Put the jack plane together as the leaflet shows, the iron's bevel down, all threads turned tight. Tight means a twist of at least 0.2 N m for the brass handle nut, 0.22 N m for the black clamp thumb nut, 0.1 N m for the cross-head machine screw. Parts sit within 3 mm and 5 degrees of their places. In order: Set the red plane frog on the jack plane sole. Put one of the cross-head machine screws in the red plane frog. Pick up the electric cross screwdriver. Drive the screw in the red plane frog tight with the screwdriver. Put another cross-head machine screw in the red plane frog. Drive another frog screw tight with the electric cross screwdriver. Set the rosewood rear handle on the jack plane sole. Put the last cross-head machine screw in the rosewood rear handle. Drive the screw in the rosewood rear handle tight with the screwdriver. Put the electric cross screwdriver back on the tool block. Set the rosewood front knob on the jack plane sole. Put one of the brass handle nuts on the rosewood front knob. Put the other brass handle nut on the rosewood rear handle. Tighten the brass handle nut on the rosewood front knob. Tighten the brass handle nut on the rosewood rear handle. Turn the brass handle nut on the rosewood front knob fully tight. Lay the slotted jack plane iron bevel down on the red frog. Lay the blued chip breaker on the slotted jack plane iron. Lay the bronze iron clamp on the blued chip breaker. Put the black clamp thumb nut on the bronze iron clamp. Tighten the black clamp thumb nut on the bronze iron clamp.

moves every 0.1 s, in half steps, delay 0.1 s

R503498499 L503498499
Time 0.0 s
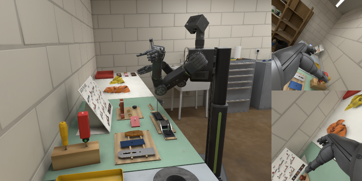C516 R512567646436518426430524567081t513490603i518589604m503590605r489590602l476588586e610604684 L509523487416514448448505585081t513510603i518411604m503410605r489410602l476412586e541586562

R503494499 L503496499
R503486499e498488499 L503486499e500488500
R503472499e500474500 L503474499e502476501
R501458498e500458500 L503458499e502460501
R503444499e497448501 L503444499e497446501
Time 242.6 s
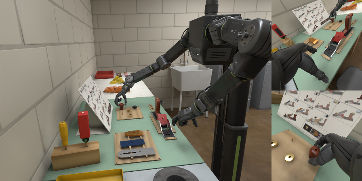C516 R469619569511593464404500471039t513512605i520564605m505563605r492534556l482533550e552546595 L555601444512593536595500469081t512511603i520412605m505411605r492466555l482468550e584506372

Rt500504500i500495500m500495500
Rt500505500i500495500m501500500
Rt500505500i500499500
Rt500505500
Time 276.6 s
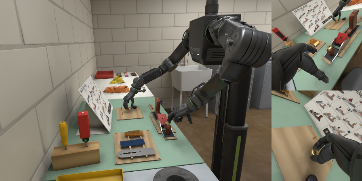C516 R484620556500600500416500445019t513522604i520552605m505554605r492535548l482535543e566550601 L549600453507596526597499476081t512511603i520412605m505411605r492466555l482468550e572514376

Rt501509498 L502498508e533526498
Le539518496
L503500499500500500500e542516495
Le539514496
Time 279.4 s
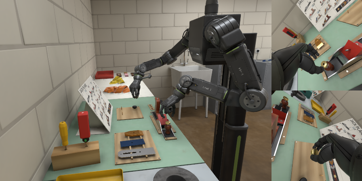C516 R500596549500600500460499408018t513523604i521552605m505554605r492536547l482535543e567537612 L540602473500600501598499520035t512484605i520437605m505438605r492466555l482468550e623566432

R549456475500448500500 L501512498500480500500t500499500i500501500m500501500r500499500l500499500e520500548
R550456474498448499500 L501506498500488500500t501492498i500504499m500504499r500500499l500500499e509500523
R553458473499448497500 Lt500502500i500499500m500498500r500500501l500500501
R556462471501448498500 L504500498
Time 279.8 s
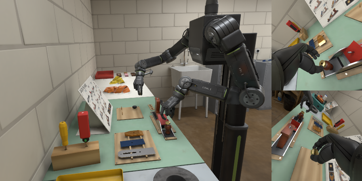C516 R507589545499600499487499401018t513523604i521552605m505554605r492536547l482535543e566535613 L540604473501600501595499532027t513480604i520440605m505440605r492466555l482467550e625566438

R562470470501448498500 L504500498
R572482467500448500500
R578492464500448500500
R586502460501448498500
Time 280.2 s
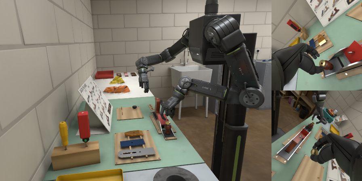C516 R517585541499600500516500401018t513523604i521552605m505554605r492536547l482535543e565534613 L540604473501600501595499532032t513483604i520439605m505438605r492466556l482467551e625566438

R588512461501450498500e492510490
R574524466501460498500
R556532475501470498500
R533534487
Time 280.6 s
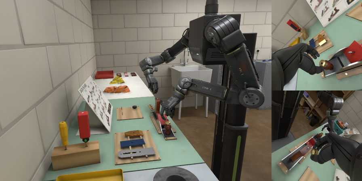C516 R530587535500600500540501408018t513523604i521552605m505554605r492536547l482535543e564536612 L540604473501600501595499532032t513483604i520439605m505438605r492466556l482467551e625566438

R517530492t500508498i498494498m500495498
R507520497
Rt500509498
Ri499495499
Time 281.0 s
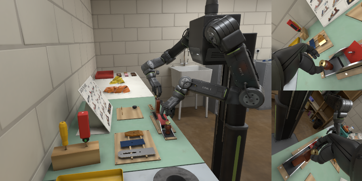C516 R532592534500600501545500411019t513522604i520552605m506554605r492536547l482535543e564538610 L540604473501600501595499532032t513483604i520439605m505438605r492466556l482467551e625566438

hold
hold
hold
hold
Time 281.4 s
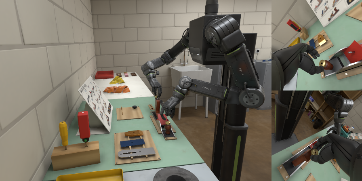C516 R532592534500600501545500410019t513522604i520552606m506554605r492536547l482535543e564538610 L540604473501600501595499532032t513483604i520439605m505438605r492466556l482467551e625566438

hold
hold
R502498497
L502500497
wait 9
R504500498
R505502496502500501500
R506506495
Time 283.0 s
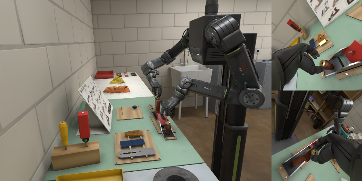C516 R533592534500600501545500410019t513522604i520552606m506554605r492536547l482535543e564538610 L540604473501600501595499532032t513483604i520439605m505438605r492466556l482467551e626566438

R506508495
R505508496502498501500
R504508498
R501508498
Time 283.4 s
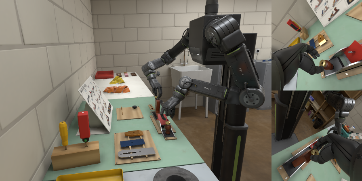C516 R533593533500600502545501411018t513522604i520551605m506554605r492536547l482535543e564539610 L540604473501600501595499532032t513483604i520439605m505438605r492466556l482467551e626566438

R501508498t501512497
Rt501513496i499496498m499494498
Rt501514496
hold
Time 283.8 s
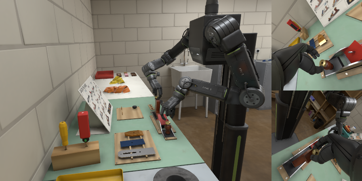C516 R533594533500600502545502411017t513522604i519550605m505554605r492536547l482535543e564539610 L540604473501600501595499532032t513483604i520439605m505438605r492466556l482467551e626566438

Rm500494498
hold
Ri500497500m500492497
hold
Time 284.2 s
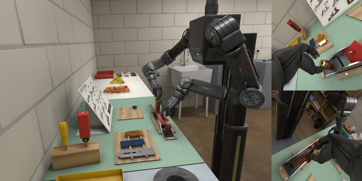C516 R533594533500600502545502411016t514524604i519550604m505555605r492536547l482535543e564539610 L540604473501600501595499532032t513483604i520439605m505438605r492466556l482467551e626566438

hold
hold
R501494498t499512497
R501488498
